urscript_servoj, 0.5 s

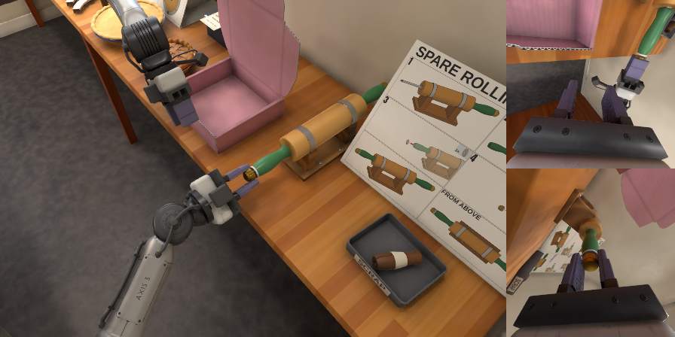R joints 7 32 -36 119 -39 -33 102, 507 -150 85, 97 26 0, -21 78 59, 25. L joints 78 38 -93 121 -110 51 -78, 436 23 125, 15 -56 -82, 22 -79 58, 42. Torso joints 325. Base. Camera 360 -553 683, 22 56 -80, 92 -40 -2
servoj([0.1146, 0.5536, -0.6340, 2.0797, -0.6822, -0.5729, 1.7753]) # right
rq_move(188) # right
servoj([1.3663, 0.6572, -1.6314, 2.1150, -1.9239, 0.8933, -1.3582]) # left
rq_move(142) # left
set_torso([0.325])
set_base([0.000, 0.000, 0.0000])

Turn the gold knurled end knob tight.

servoj([-0.0259, 0.3236, -0.3784, 2.0770, -0.3334, -0.4184, 2.3441]) # right
rq_move(254) # right
set_base([0.000, 0.000, 0.0001])
